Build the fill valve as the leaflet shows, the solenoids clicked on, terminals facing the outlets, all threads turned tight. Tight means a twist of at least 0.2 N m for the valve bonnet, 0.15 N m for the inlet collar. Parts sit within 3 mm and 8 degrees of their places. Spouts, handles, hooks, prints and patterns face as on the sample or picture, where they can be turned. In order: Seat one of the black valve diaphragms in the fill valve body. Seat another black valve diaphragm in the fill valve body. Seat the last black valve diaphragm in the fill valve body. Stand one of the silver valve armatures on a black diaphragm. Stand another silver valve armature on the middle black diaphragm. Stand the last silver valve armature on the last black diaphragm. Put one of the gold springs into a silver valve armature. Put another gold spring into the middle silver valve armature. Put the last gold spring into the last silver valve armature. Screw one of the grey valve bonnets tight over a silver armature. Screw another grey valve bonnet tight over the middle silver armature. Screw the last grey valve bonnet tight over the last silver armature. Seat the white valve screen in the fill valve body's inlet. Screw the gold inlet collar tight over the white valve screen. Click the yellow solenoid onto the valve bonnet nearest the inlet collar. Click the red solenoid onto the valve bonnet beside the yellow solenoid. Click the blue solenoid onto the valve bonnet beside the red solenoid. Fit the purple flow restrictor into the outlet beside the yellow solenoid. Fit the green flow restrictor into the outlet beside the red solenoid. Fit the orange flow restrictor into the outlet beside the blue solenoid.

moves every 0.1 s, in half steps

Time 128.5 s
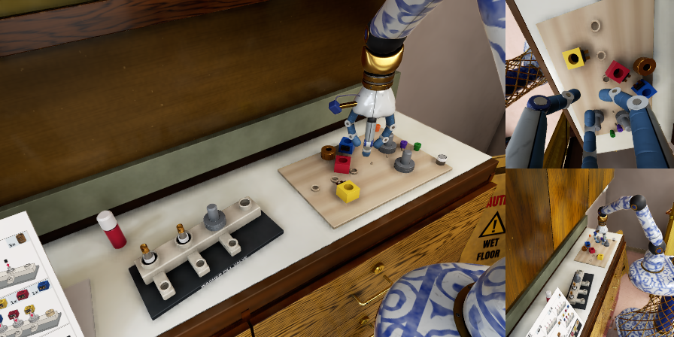C538 R561611402499600499529501596034t500475647i521512646m479512646e557507332

R599508538501472498500
R598510535501474498500
R590518532500478500500
R579530528502482501500
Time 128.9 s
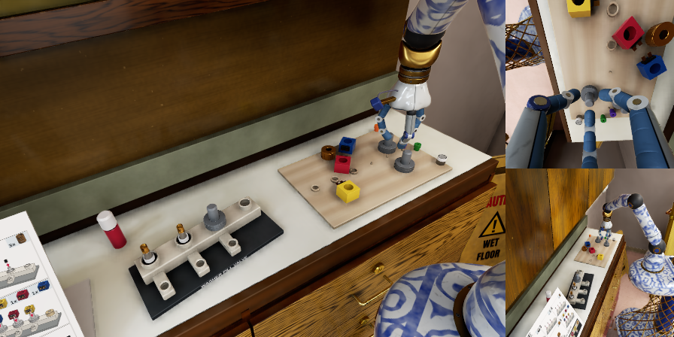C538 R583613410499600499510501599034t500475647i521512646m479512646e565510342

R556536522503486499500
R530532511501492498500
R509522503
hold
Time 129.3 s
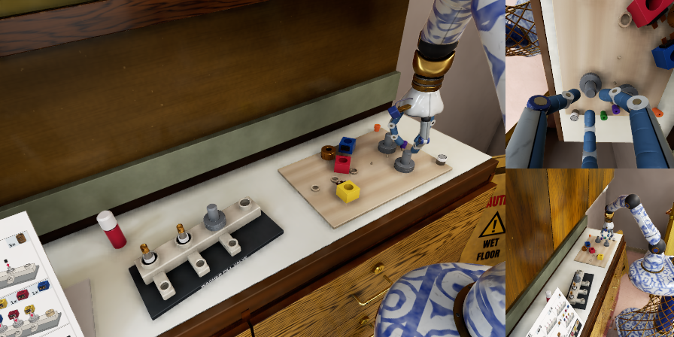C538 R591620413500600499503501600034t500475647i521512646m479512646e567514349

hold
R500498500500498500500
Re494502500
R500500500
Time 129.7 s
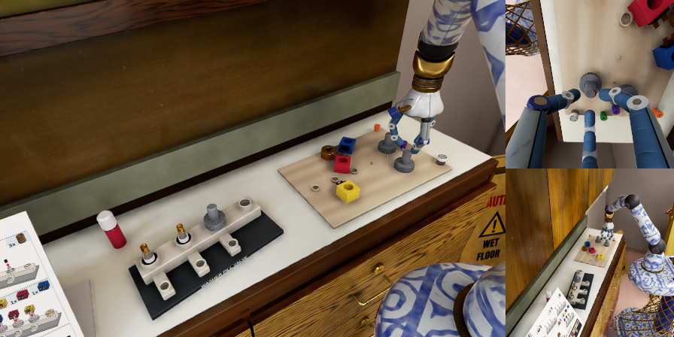C538 R591620413500600499503501600034t500475647i521512646m479512646e567514349

hold
hold
R498508499
R496518499502502501500
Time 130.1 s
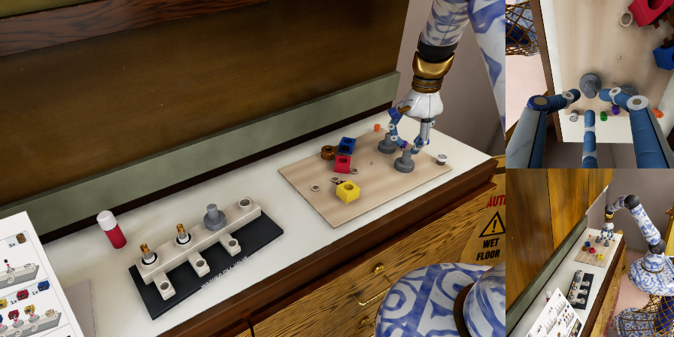C538 R591621413500600499503501600034t500475647i521512646m479512646e566515349

R496526499
R498528499
R500526500
R500520500t500503500i498499500m502499500
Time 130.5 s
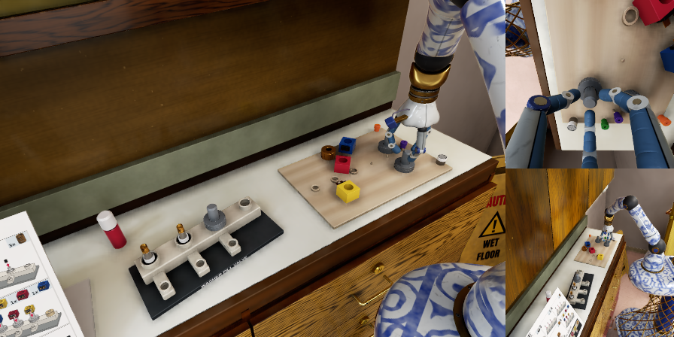C538 R590627413500600500504500600034t500475647i521512646m479512646e566517352

R500510500t500505500i496498500m504498500
R500502500500498500500t500505500
Rt500505500i496498500m504497500
Rt500505500i496498500m504497500
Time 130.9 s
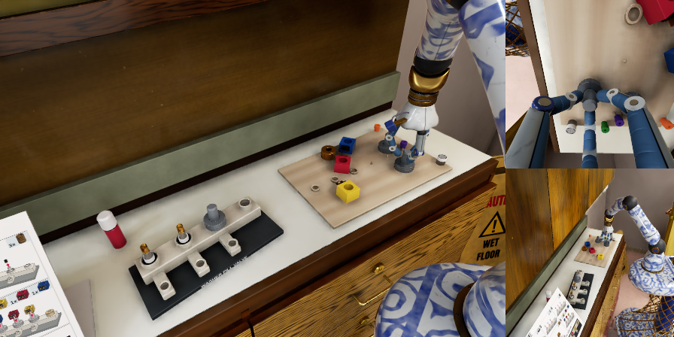C538 R590628413500600500503500600024t500481647i518510647m482510647e566517352

Rt500505500i496498500m504497500
Rt500505500i496498500m504498500
R500498500t500501499i499499499m501500499
R500488500t500505498i494496497m506497497
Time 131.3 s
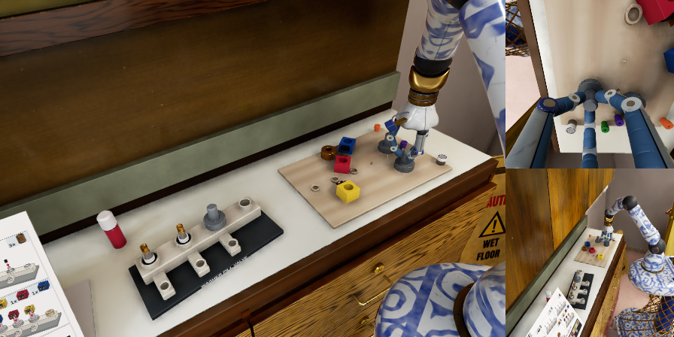C538 R590628413500600500503500600019t500484647i516509647m485509647e566517352

R500472500500498500500t500509495i489493493m511493493
R500448500500488500500t500511494i486492492m514492492
R498428499500474500500m513492493
R486420493500464500500t500510495
